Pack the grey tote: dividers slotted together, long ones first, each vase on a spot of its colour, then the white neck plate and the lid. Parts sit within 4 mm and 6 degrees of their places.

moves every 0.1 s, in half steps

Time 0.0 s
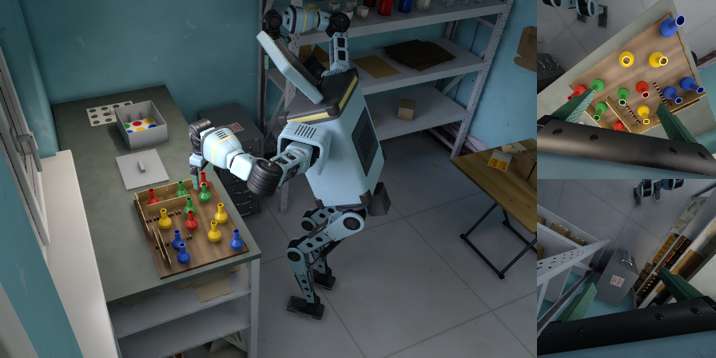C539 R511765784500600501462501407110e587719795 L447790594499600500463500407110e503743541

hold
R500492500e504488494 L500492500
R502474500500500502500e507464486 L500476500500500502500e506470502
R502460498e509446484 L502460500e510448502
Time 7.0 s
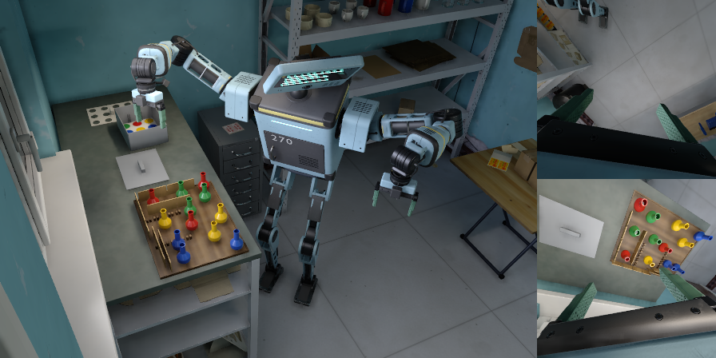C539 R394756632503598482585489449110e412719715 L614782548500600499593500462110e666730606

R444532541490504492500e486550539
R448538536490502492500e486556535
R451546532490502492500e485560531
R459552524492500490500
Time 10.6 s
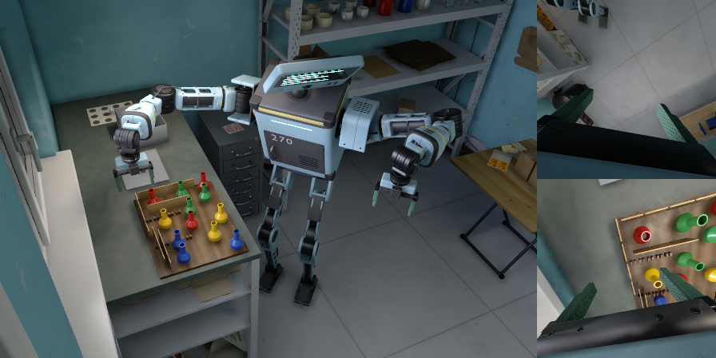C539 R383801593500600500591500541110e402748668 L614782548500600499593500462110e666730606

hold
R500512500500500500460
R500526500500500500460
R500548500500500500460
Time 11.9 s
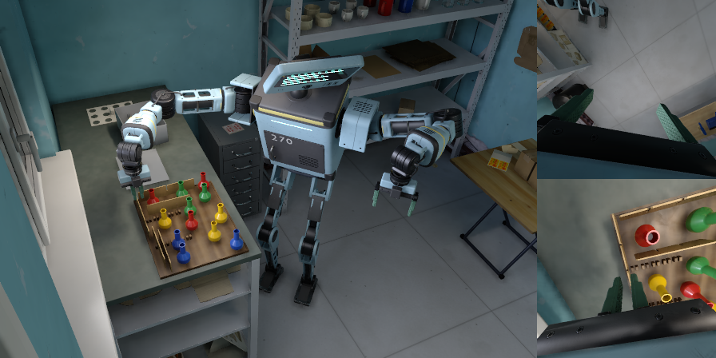C539 R384815593500600500591500541016e401754668 L614782548500600499593500462110e666730606

R505536488500500502500
R502550494e502512492
R500554500
R500548500
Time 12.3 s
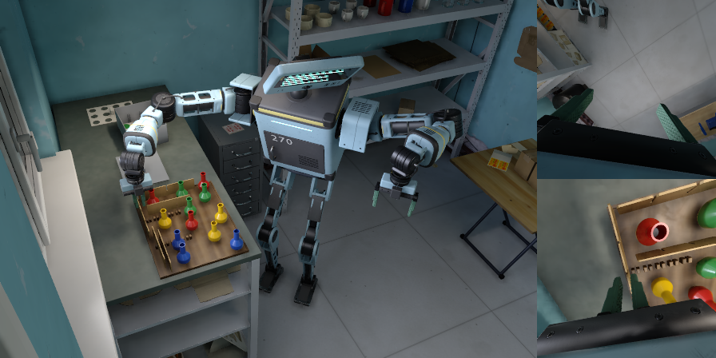C539 R384825591499600500591501541016e401757665 L614782548500600500593500462110e666730606

R500544500
R500538498
R500530500
R500524500
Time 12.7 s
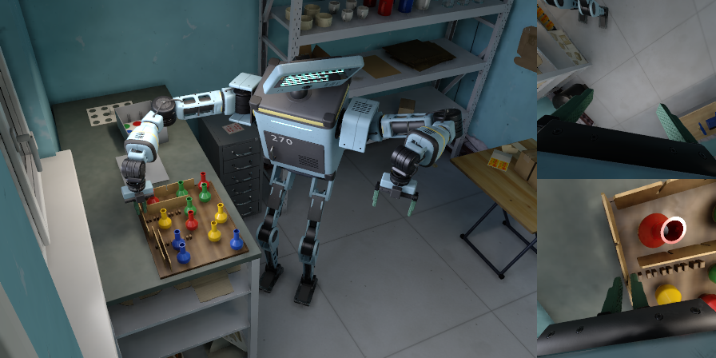C539 R384832591499600500591501541016e402760664 L614782548500600499593500462110e666730606

R498514500
R500506500
hold
R500500500
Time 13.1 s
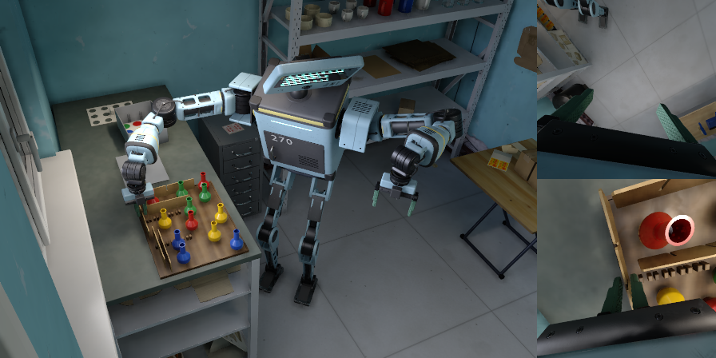C539 R384835591499600500591501541016e402761664 L614782548500600499593500462110e666730606

hold
R500500500500500502485
R500500500
hold
hold
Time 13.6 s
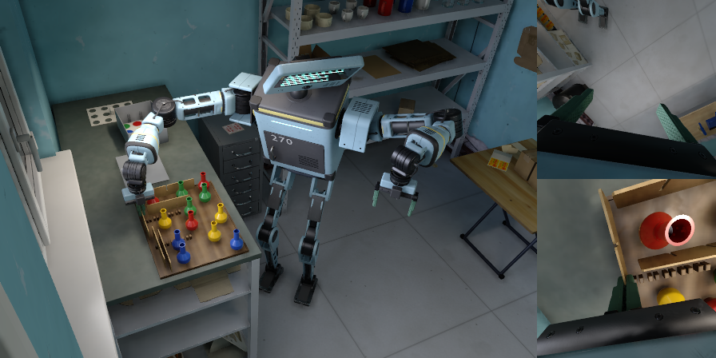C539 R384835591498600500591502541002e402761664 L614782548500600499593500462110e666730606

hold
hold
R500486500
R500468502
R498442508
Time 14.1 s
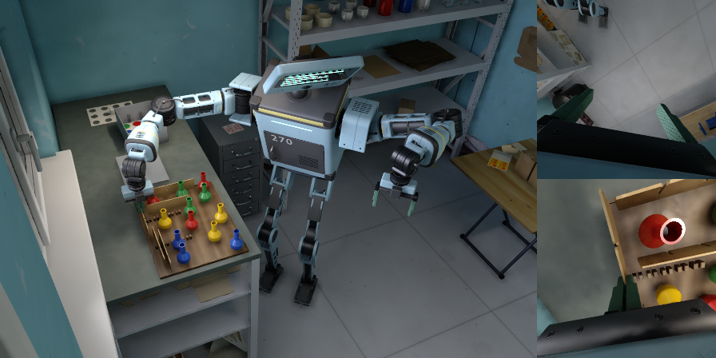C539 R384830592498600500591502541002e402760665 L614782548500600499593500462110e666730606

R497422518500498498500e493466524
R492412538e490460547
R485418561
R478434583
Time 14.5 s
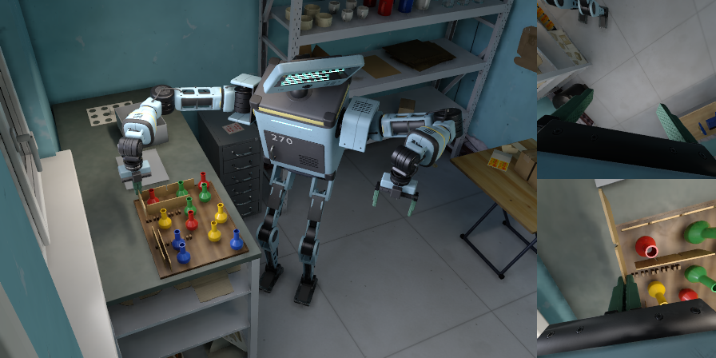C539 R382812601499600500591501542002e399753675 L614782548500600499593500462110e666729606

R476452595502498500500
R475466603
R473480605502498500500
R473490607
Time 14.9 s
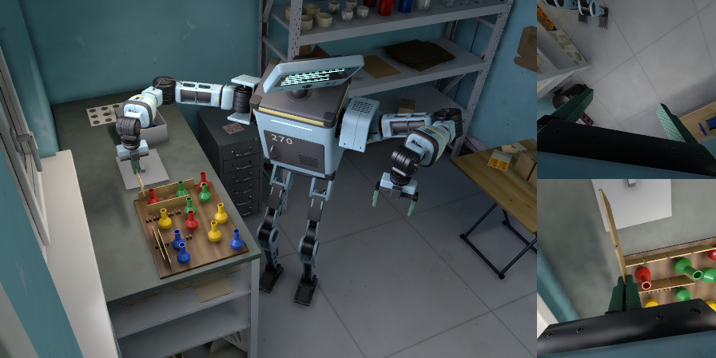C539 R376806624498600500590501543002e398754695 L614782548500600500593500462110e666729606

R473496607
R471500609502498502500
R473502607
R473502607
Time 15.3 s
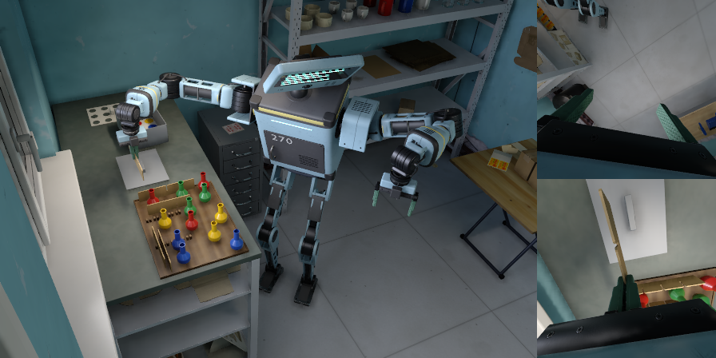C539 R370806647497600501590502544002e401759715 L614782548500600499593500462110e666729606

R473500607e530530575
R473500609502498500500e531532569
R473500609e533534563
R473500607
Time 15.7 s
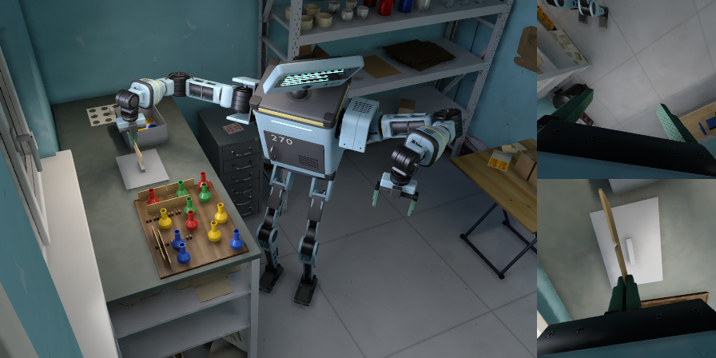C539 R364805671498600501590502544002e407766731 L614782548500600499593500462110e666730606

R473504607502498500500
R473502607e534508552
R473500607e534490550 Le500500500
R473500607e534478546
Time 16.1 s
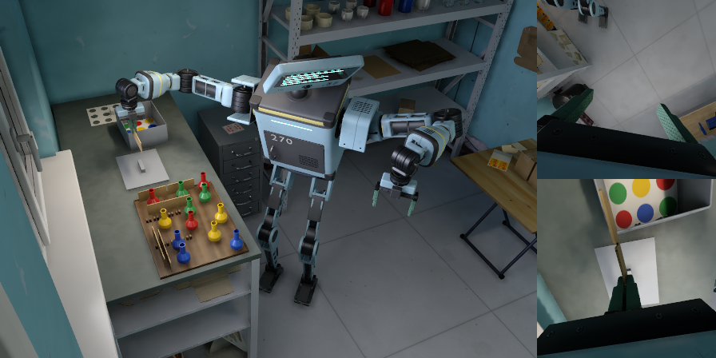C539 R358806695498600502589501545002e415767742 L614782548500600499593500462110e666730606

R473500607502498502500e532480541
R471500607
R473502607
R473500607
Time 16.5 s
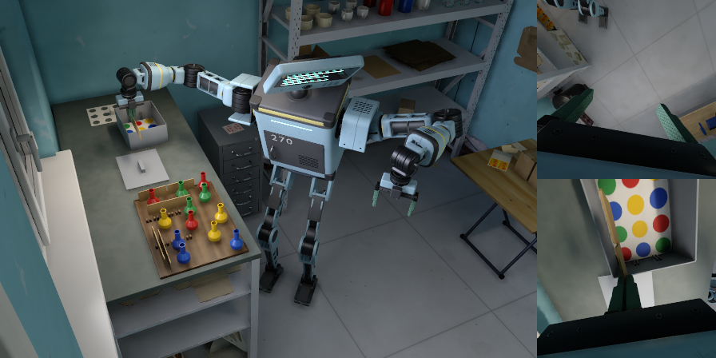C539 R353806715497600503589501546002e421765750 L614782548500600499593500462110e666730606

R473500605500498502500
R475502597e510500510
R478504585e504500504
R485506563
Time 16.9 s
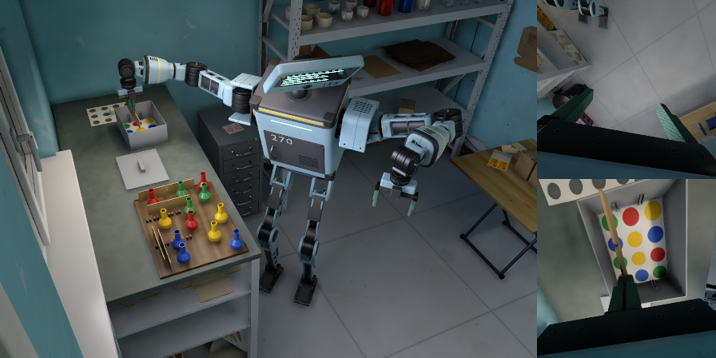C539 R347806739497600503588501547002e424764752 L614782548500600499593500462110e666730606

R490506539
R495504516
R498500504
hold
hold
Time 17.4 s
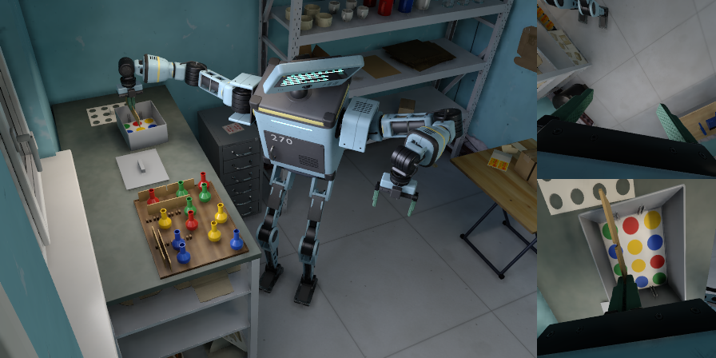C539 R346807742497600503588502547002e424764752 L614782548500600499593500462110e666730606

R500508500504498498500
R498516500
R498518498504500498500
R500516498
